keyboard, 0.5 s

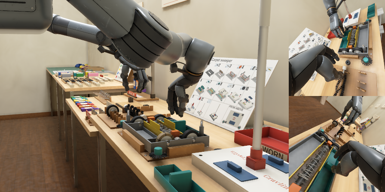R 111 211 971, 0 100 -1, -38 1 93, 25, tips 17 26 123, 25 68 124, 6 68 125, -13 40 66. L -45 157 1164, 0 100 0, -90 0 45, 38, tips 17 -20 123, 26 -74 124, 6 -74 124, -13 -40 67. Base. Camera 1130, 0 16 99, 100 0 0

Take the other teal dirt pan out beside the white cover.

R> f4 w1 x1 L> x1
